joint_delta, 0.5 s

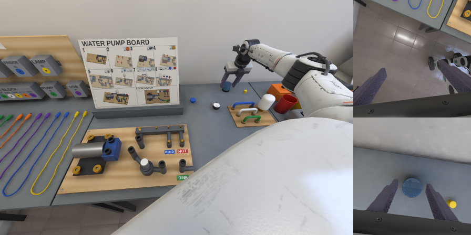R joints 70 65 -71 40 -97 68 5, 516 -694 41, 24 -14 -96, -50 -87 0, 68. L joints 143 85 -115 112 -74 114 -150, 330 430 270, 0 0 -100, 0 -100 0, 128. Torso joints 395. Base. Head -34 49. Camera 135 -44 510, 54 -37 -76, -56 -83 0

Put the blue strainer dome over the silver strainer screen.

R500500500500500500500485 B500500500
